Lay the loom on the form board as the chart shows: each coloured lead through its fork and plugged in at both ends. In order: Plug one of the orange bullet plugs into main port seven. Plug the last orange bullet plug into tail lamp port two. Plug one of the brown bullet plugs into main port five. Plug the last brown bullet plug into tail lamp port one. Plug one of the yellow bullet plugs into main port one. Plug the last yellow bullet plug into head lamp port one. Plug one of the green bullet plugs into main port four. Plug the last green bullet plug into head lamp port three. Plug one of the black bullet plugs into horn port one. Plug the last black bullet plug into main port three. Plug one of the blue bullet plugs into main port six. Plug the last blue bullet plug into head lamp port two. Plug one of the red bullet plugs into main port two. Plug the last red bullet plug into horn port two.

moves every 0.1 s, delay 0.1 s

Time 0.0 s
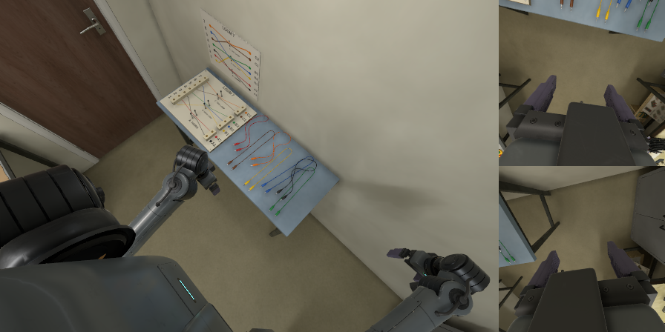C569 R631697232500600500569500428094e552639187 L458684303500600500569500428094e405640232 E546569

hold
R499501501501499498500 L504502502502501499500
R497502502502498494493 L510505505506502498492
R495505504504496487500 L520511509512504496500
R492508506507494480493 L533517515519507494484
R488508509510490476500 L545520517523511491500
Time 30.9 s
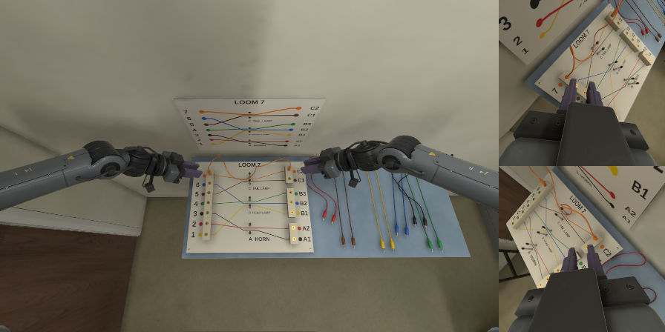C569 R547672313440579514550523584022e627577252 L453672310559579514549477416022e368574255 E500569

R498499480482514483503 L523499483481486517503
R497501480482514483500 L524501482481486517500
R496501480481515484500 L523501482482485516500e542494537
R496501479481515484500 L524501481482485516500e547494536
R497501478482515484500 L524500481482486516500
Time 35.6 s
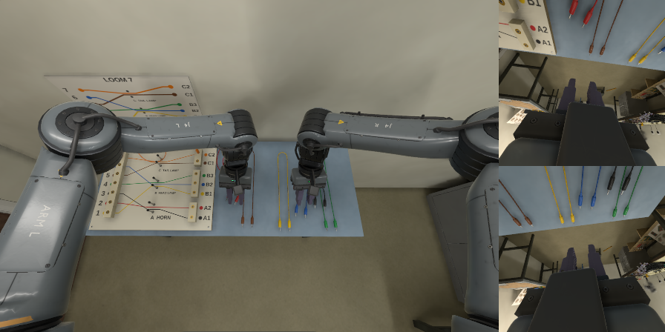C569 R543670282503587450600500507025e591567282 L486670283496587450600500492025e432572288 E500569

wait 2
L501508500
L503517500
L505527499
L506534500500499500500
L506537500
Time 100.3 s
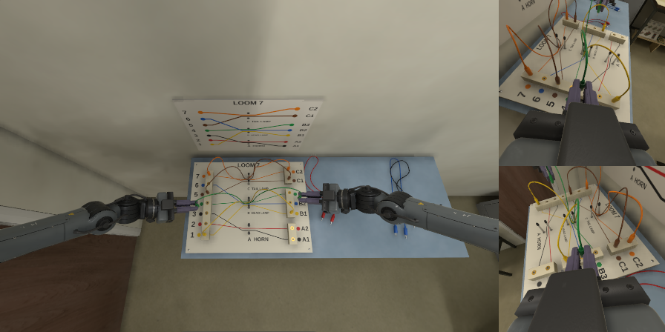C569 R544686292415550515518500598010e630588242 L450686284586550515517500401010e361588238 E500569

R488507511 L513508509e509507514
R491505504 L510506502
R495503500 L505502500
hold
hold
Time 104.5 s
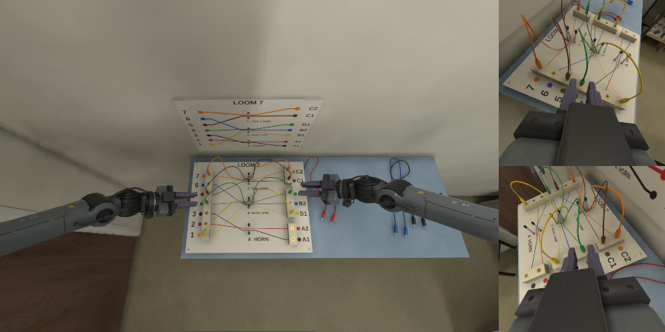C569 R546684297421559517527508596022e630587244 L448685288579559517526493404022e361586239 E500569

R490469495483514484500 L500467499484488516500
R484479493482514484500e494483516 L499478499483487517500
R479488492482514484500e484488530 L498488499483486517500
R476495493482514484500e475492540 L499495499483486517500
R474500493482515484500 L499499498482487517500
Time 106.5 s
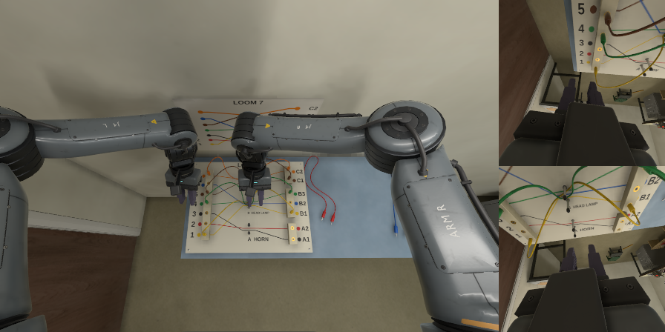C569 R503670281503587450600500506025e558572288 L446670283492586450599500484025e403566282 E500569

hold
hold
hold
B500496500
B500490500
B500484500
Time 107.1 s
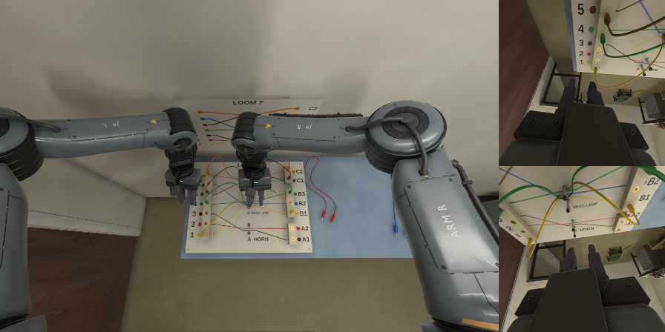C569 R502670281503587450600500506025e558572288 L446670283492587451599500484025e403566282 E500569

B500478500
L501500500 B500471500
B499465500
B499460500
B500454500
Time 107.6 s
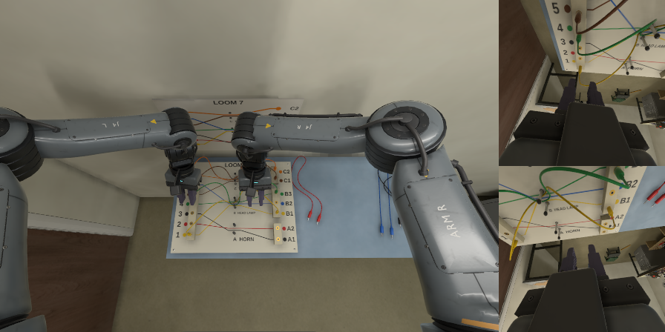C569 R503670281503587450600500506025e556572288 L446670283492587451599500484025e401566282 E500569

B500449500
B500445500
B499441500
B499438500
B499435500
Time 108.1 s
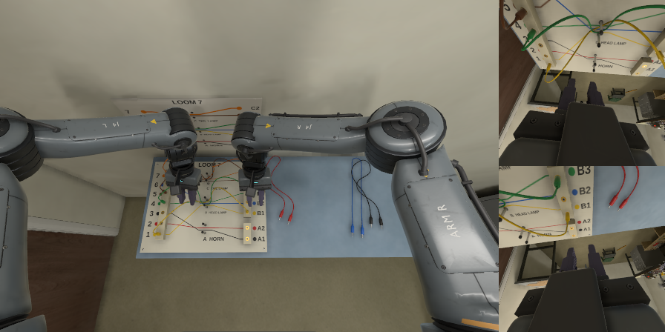C569 R503670281503587450600500506025e558572288 L446670283492587451599500484025e403566282 E500569

B500432500
B500431500
B499430500
B499429500
B499429500
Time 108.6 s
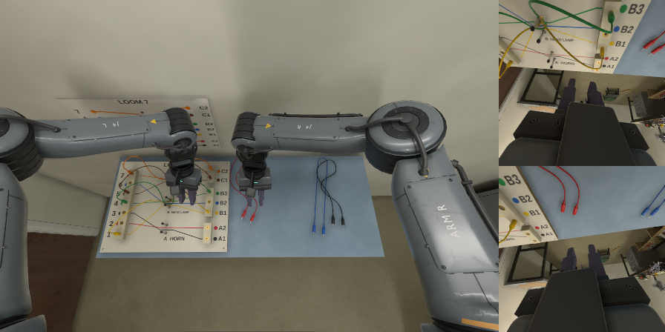C569 R503670281503587450600500506025e554572288 L446670283492587451599500484025e399566282 E500569

B499429500
B500430500
R500500500 B500433500
B499436500
B499438500
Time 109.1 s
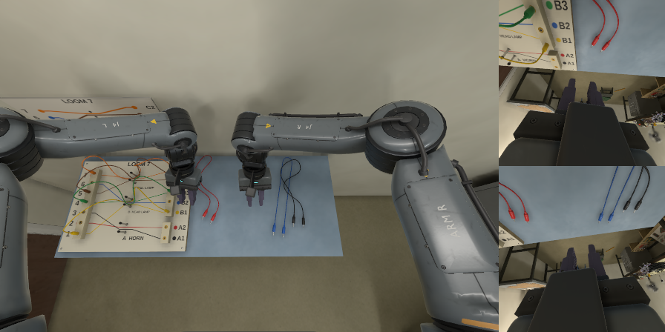C569 R503670281503587450600500506025e558572288 L446670283492587451599499484025e403566282 E500569

B500441499
B500446499
B499451500
B499455501
B500461500
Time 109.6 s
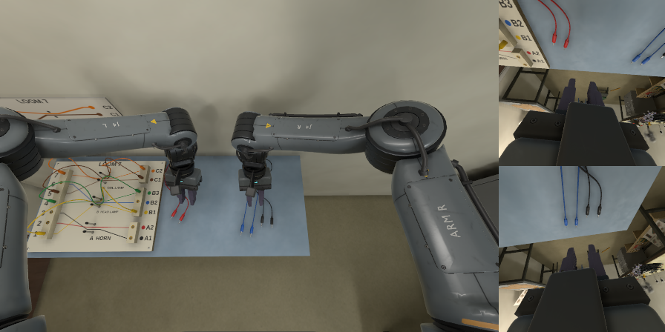C569 R503670281503587450600500506025e556572288 L446670283492587451599500484025e401566283 E500569

B500467500
B500472500
B500478500
B500485500
B500492500
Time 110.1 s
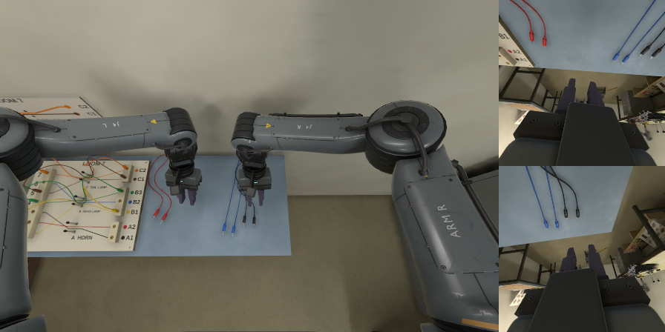C569 R503670281503587450600500506025e557572288 L447670283492587451599499484025e402566282 E500569

hold
hold
hold
hold
hold
R500508500500501500500
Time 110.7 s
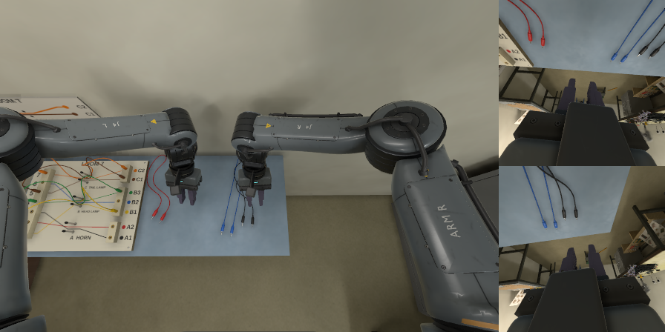C569 R503670281503587450600500506025e558572288 L446670283492587451599500484025e403566282 E500569

R499517500500502500500
R499527500500503500500
R498534501500503500500
R498537501500504500500
R498537501501504500500
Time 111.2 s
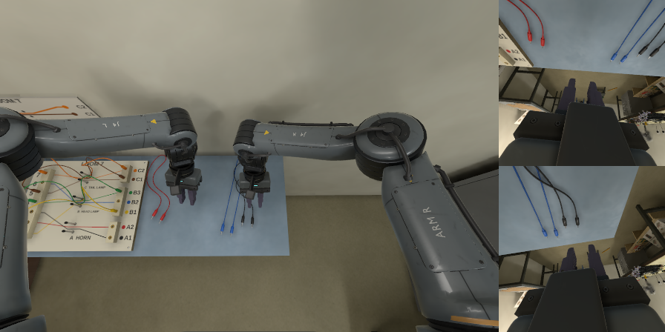C569 R502679281502587450600500503025e556580287 L446670283492587451599500484025e403566282 E500569

R499537501501504500500
R499535501500504500500
R499527501
R499518500501502501500
R500509501
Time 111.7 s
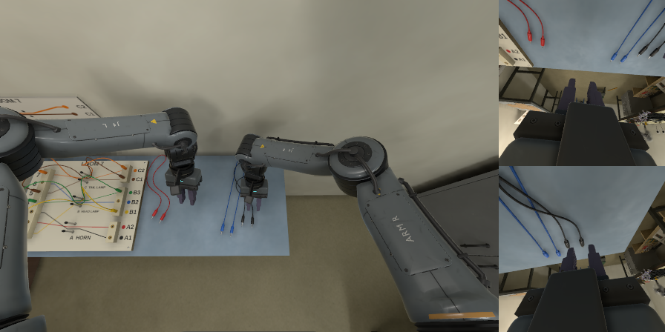C569 R502700282498586450600499496025e550592283 L446670283492587451599500484025e403566282 E500569

hold
hold
hold
hold
R499505491
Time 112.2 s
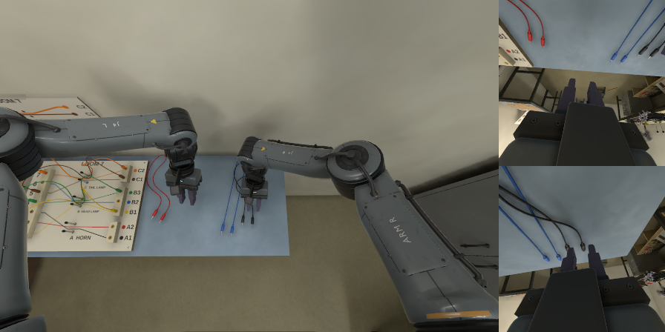C569 R502702282497587451600500494025e550594282 L446670283492587451599500484025e403566282 E500569

R498511482
R498516477499500499500e504517492
R499516479e503521491
R499514486
R500510494
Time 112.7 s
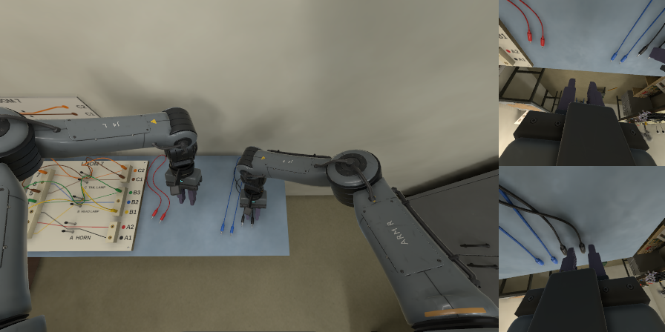C569 R501708273498587450600499494025e552601280 L446670283492587451599500484025e403566282 E500569

R500505499
hold
R500501500500499500475
hold
R500501500500500500500
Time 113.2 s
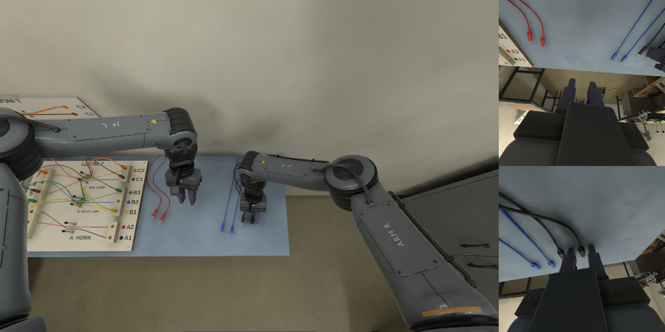C569 R501711272498587450600499494025e551603278 L446670283492587451599500484025e403566282 E500569

hold
hold
hold
hold
hold
R501490499 L510506500
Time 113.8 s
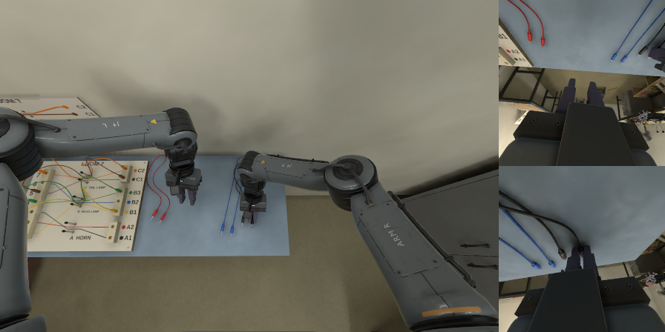C569 R501711272498587450600500495010e551603278 L446670283492587451599500484025e403566282 E500569

R503479499 L521514500
R516472501500499500500 L534521501
R529470501500498500500 L541526501
R539474500500497500500 L546529500
R544480499499496500500 L545530500e544523504
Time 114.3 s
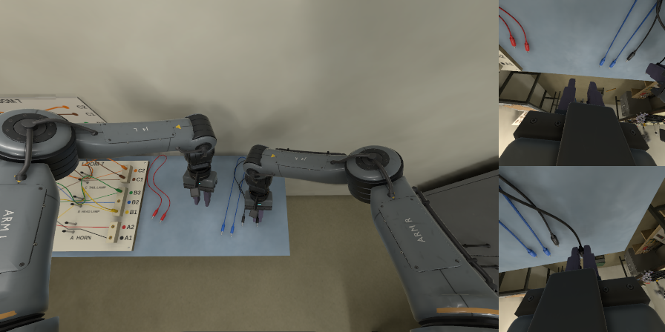C569 R507700272499587451600500496010e563596282 L459678283492586450599500484025e415574286 E500569

R545483498499496500500e538482500 L544529501e547522502
R546484499499496500500e537481498 L544529502e548523497
R546484499499496500500e536482495 L544529501e549524493
R543485499500497500500e533483494 L539528500500499500500e547523489
R533489499500498500500 L528522500
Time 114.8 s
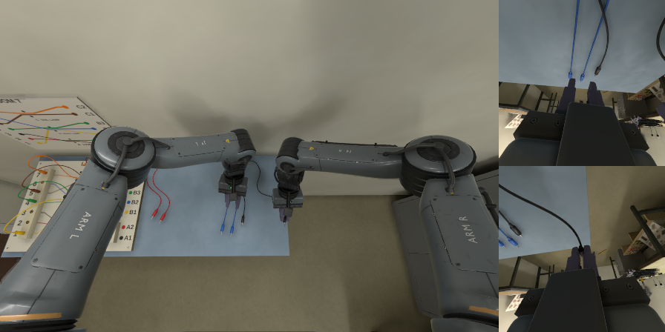C569 R532690271502587450600500504010e585586281 L484695283492586450599500484025e442587285 E500569

R521492500500498500500 L517516501501500500500
R509496500 L506508501
L501502501
hold
L500500500
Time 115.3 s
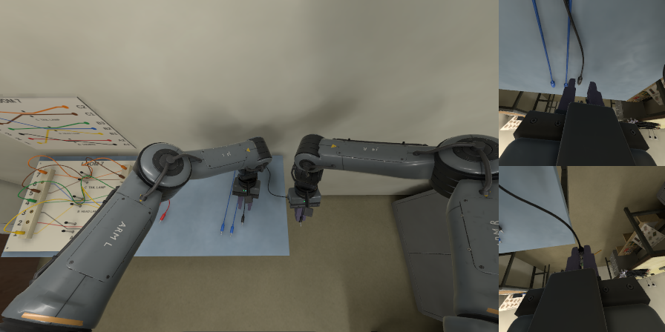C569 R543686271503587450600500506010e593582279 L493702283492587450599500484025e454593281 E500569

L500501498
L498506491
L496512483
L495515478
L496516479
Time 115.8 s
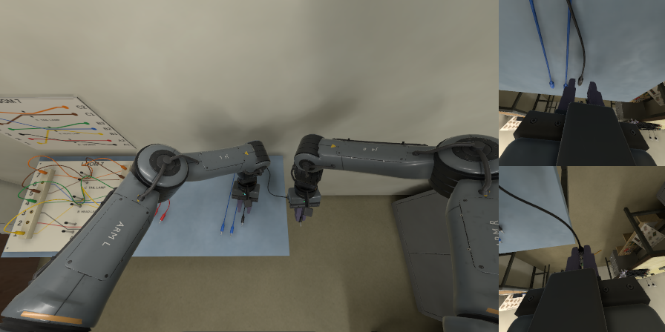C569 R542686271503587450600500506010e593582279 L492705280492587451599500485025e452595281 E500569

L497514486
L499510494e498511495
L500506499
hold
hold
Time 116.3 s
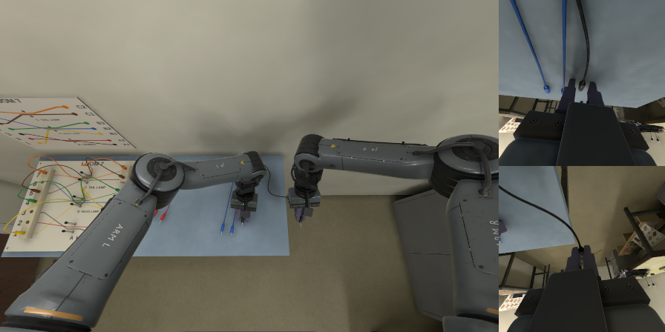C569 R542686271503587450600500506010e593582279 L491711273492587450599500485025e449601279 E500569

L500501500500500500475
hold
hold
hold
hold
hold
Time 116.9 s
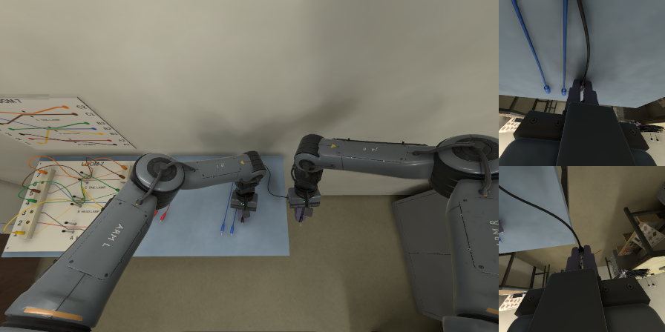C569 R542686271503587450600500506010e593582279 L491711273493587450599500485010e449601279 E500569

hold
hold
R501497500503497502500 L500492499
R501493500507494506500 L499482499501501499500
R501489500511491510500 L492473500506505494500e458486510
R502486499514488513500 L485467499511509489500e436481509
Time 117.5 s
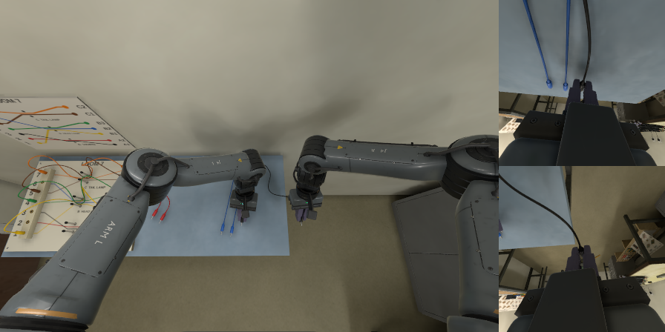C569 R543684271501590457599505513010e596581278 L490706273493588452598498483010e446598281 E500569

R501484498516486516500 L479467499515512485500
R501483498518485517500 L478470498517514483500
R502482499518485517500 L479471496518515482500
R501481499518485517500 L478471495518516481500
R501480498518486516500 L478471496518516481500
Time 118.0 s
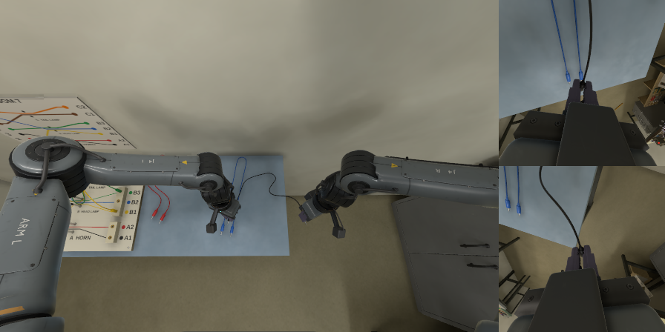C569 R544676270483597483588523541010e618573263 L480690273511597479589481459010e409586281 E500569

R501480497518486516500 L478470496518515482500
R501480498518485517500 L478469495518515482500e433483452
R501480497518484517500 L479469495518515481500e436484441
R501479497519485517500 L478469496518516481500
R501479497519485517500 L478469495519516481500
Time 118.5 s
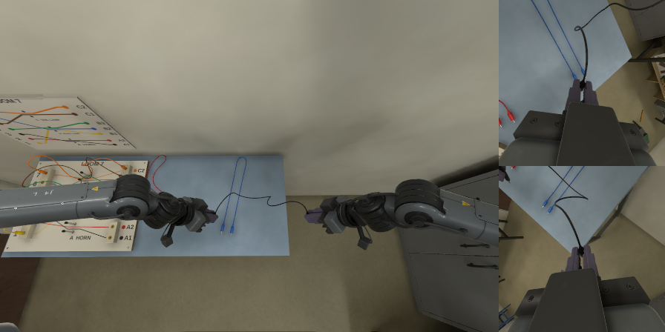C569 R544664269454589507564527572010e637571235 L468673271542591505564474427010e371577258 E500569

R501478496518484517500 L478469495519515481500
R501478496518484517500 L478468494519515481500
R501478496518485517500 L478468494518516481500
R501478495518486516500 L478469493518515482500
R501482496515488513500 L481475495514512485500
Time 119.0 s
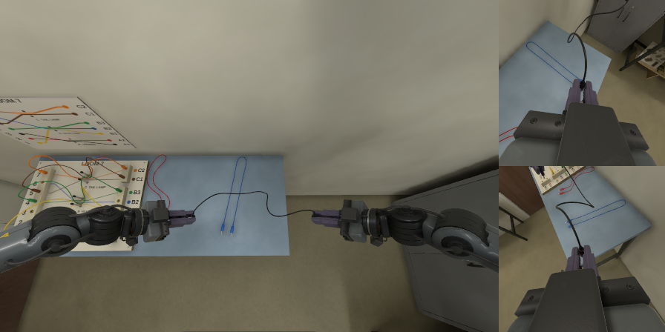C569 R545651267423562517529510595010e643569210 L454653268576563516528491405010e352570218 E500569

R501488497510492509500 L487483496509509489500
R501494499505496505500 L493491499505505494500
hold
hold
hold
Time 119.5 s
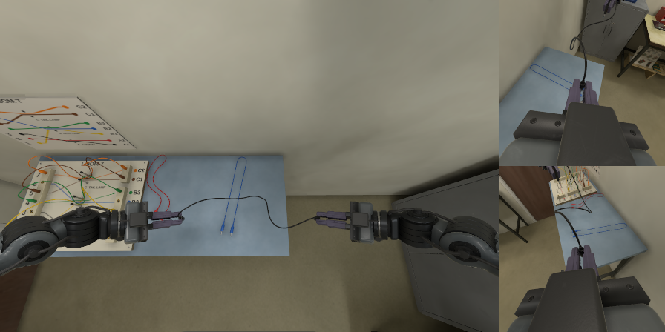C569 R545646266415550516519500598010e644568204 L450646266585550515517500401010e351568205 E500569

hold
hold
hold
B500501500
B500504500
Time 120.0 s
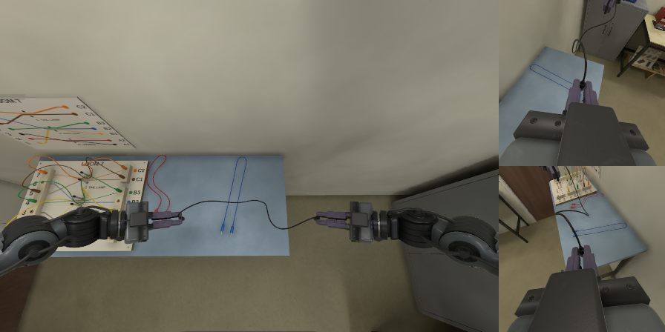C569 R545646266415550516519500598010e644568204 L450646266585550515517500401010e351568206 E500569

B499510500
B498517500
B497523500
B497529500
B496535500
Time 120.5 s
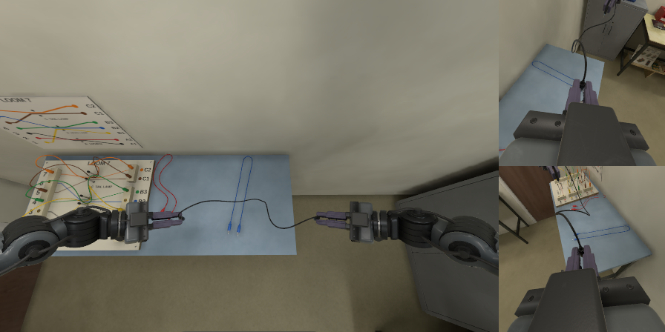C569 R545646266415550516519500598010e645568204 L450646266585550515517500401010e352568206 E500569

B496541500
B495546500
B495551500
B494556499
B494559499
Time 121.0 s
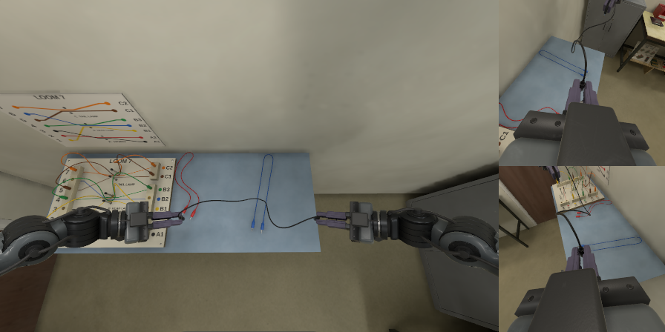C569 R545646266415550516519500598010e647568204 L450646266585550515517500401010e354568206 E500569

R499500500 B493562500
B493565500
B493568500
B492570500
B492570500
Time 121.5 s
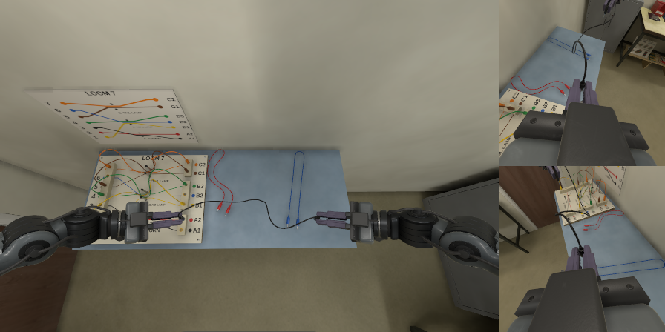C569 R545646266415550516519500598010e647568204 L450646266585550515517500401010e354568206 E500569

B493571499
B493571499
B492570500
B492568500
B493567500
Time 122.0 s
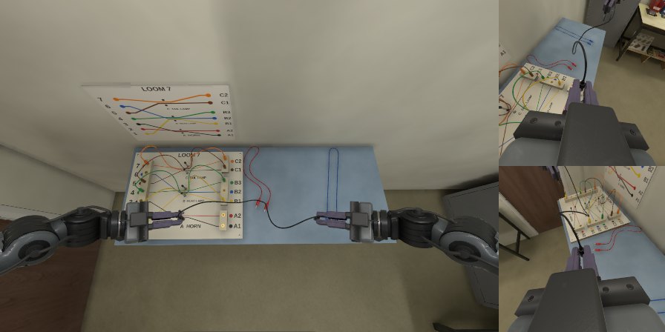C569 R545646266415550516519500598010e647568204 L450646266585550515517500401010e354568206 E500569

B493564500
B494561500
B494557500
B494553500
B495549499
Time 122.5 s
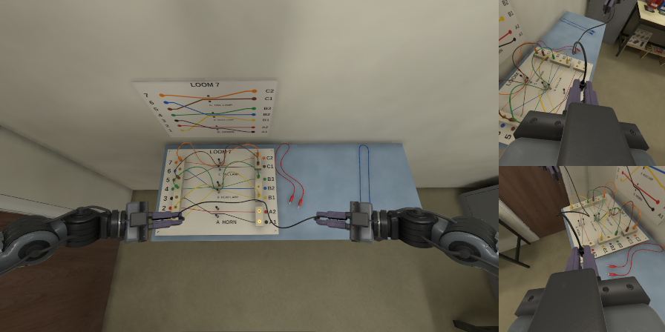C569 R545646266415550516519500598010e647568204 L449646266585550515517500401010e354568206 E500569

B496544499
B496538500
B496532500
B497526500
B498520500
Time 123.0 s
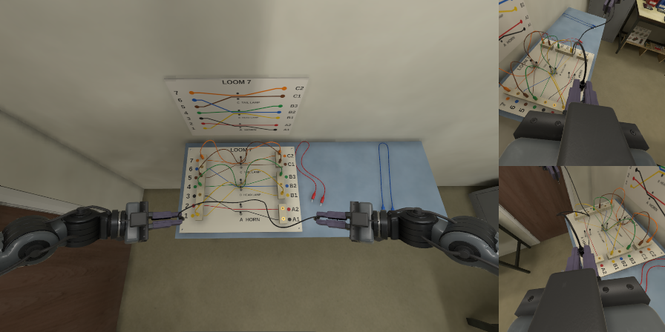C569 R545646266415550516519500598010e645568204 L449646266585550515517500401010e352568206 E500569

B499514500
B499507500
hold
hold
hold
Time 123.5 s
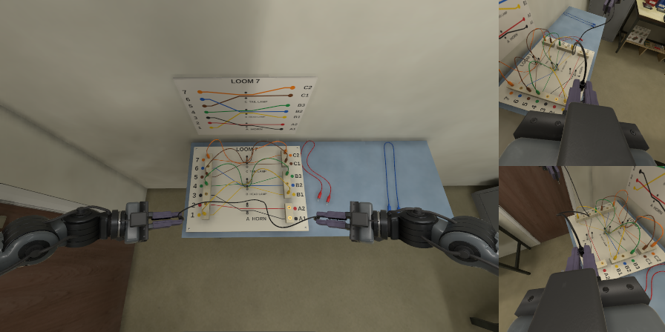C569 R545646266415550516519500598010e644568204 L449646266585550515517500401010e351568206 E500569

hold
hold
hold
hold
R500503500 L500503500
R499506500 L499506500
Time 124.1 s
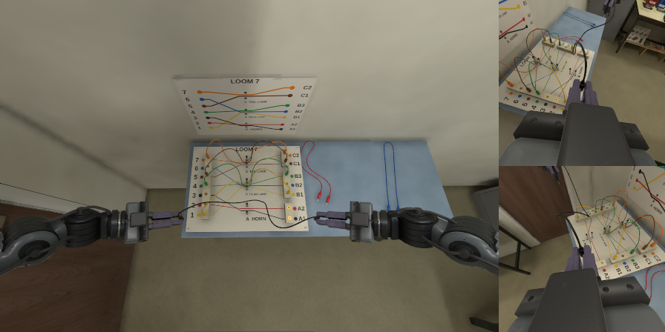C569 R545646266415550516519500598010e644568204 L450646266585550515517500401010e351568206 E500569

R498512500 L498512500
R498518501 L498518500
R497525501 L497524500
R497530500 L496530500
R496535500 L496536500
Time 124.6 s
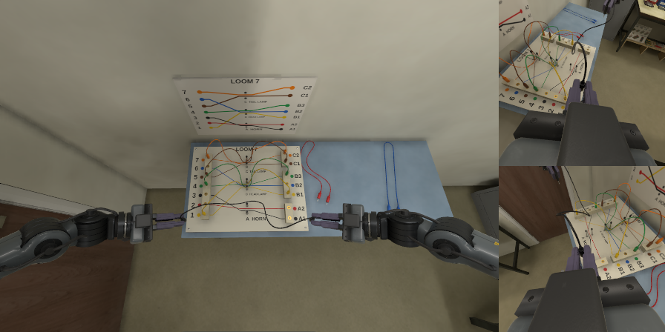C569 R544655266415550516519500598010e643570211 L449655266586550515517500401010e351570211 E500569

R497539500 L496539501
R498540500 L497540501
R499540500 L498540500
R499540500 L499540499
R500538501 L500538502
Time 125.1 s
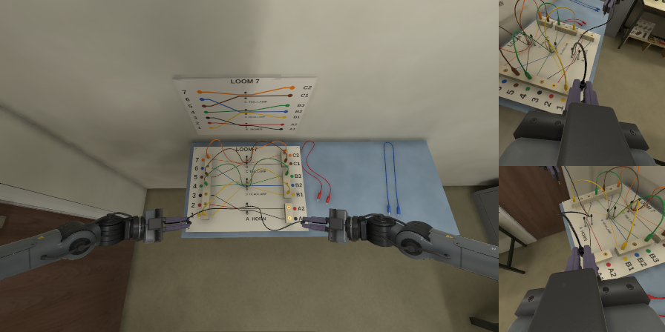C569 R542678266415550516519500598010e639580225 L447678266586550514517500401010e354578224 E500569

R500529506 L501530513
R500519511 L501520525
R500510510 L501509535
L502502540
R500500501 L502500542
